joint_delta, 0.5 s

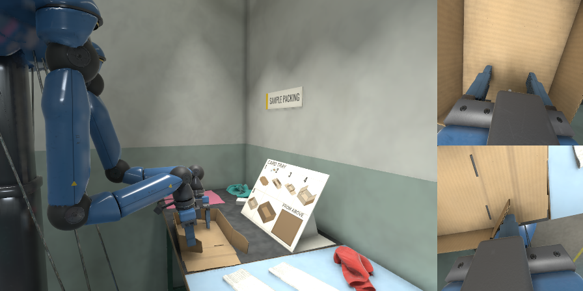R joints -18 -10 113 -3 -95 25, 386 -128 55, 14 -2 -99, -13 -99 0, 0. L joints -13 9 83 15 -92 -85, 475 68 18, -4 -26 -97, -99 14 0, 69. Torso joints 742. Base. Camera 155 -943 462, 38 92 -10, 93 -38 -1

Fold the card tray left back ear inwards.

R432562445491489566501 L501502484501509497501 B500500500
